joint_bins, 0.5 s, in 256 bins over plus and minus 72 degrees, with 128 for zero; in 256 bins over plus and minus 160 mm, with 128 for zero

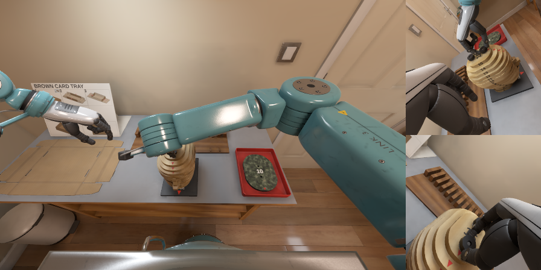R joints 93 -3 -95 104 51 -93 102, 393 104 239, 0 0 -100, 99 11 0, 10, tips 11 30 124, 17 64 125, 6 45 62. L joints 75 81 -64 110 115 -69 -45, 398 324 293, 0 0 -100, -34 94 0, 21, tips 15 -22 124, 15 -72 126, 6 -44 74. Torso joints 369. Base. Head 0 49. Camera 126 0 623, 66 0 -75, 0 -100 0

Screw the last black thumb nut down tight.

126 122 129 122 130 118 140 0 129 127 129 128 129 129 128 128 128 128 128 128 128 128 128 128 55 128 128 128 128 128 128 128 128 128 128 128 128 128 128 128
